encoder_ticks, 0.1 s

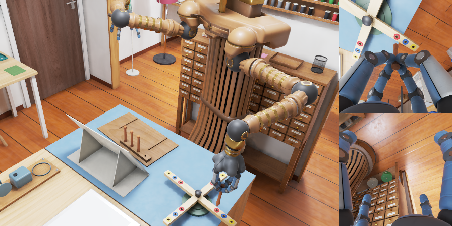R joints 6 103 81 117 75 93 -162, 321 -688 323, 1 0 -100, -78 -63 -1, 195, tips 0 -110 179, 109 0 179, 0 109 179, -109 0 179. L joints 92 96 -93 93 93 -80 1, 552 742 210, 11 5 -99, -99 -1 -11, 6, tips 0 14 177, 13 0 177, 0 -12 177, -13 0 177. Torso joints 352. Base. Camera 1245 1351 1204, -45 -68 -58, -85 52 5
2112,3220,2965,3374,2898,3103,200,195,0,-110,179,109,0,179,0,109,179,-109,0,179,3099,3142,986,3106,3104,1141,2064,6,0,14,177,13,0,177,0,-12,177,-13,0,177,352,0,0,2048

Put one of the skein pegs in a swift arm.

2112,3220,2966,3374,2899,3103,200,195,0,-110,179,109,0,179,0,109,179,-109,0,179,3062,3139,971,3000,3135,1088,2023,0,0,2,170,-7,0,165,0,7,165,7,0,165,352,0,0,2048
